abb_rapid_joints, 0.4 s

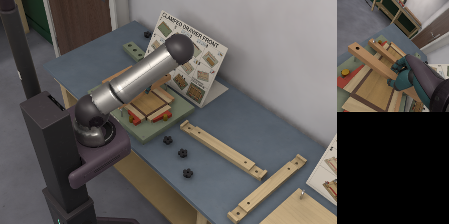R joints 21 60 46 105 -3 24 -86, 445 217 113, 0 1 -100, -9 100 1, 20, tips 15 29 125, 21 64 126, 4 63 125, -13 62 122, -28 60 109. Torso joints 830. Base. Camera -438 -948 1440, 47 53 -71, 75 -66 0
MoveAbsJ [21.1,60.4,46.1,104.6,-3.5,24.3,-85.9], vmax, fine, tool0;
g_MoveTo 20.0;
Set_thumb [14.8,28.8,124.6];
Set_index [20.5,64.2,125.9];
Set_middle [3.7,63.4,125.2];
Set_ring [-12.7,61.9,121.8];
Set_little [-27.8,59.6,108.8];
Set_torso [829.9];
Set_base [0.0,0.0,0.0];

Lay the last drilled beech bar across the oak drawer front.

MoveAbsJ [20.6,61.8,45.3,103.7,-3.9,24.3,-86.1], vmax, fine, tool0;
g_MoveTo 5.0;
Set_thumb [14.4,47.1,119.3];
Set_index [20.2,53.1,122.8];
Set_middle [4.0,58.6,123.3];
Set_ring [-12.8,59.8,120.6];
Set_little [-27.6,60.3,108.8];
Set_base [0.0,0.2,0.0];
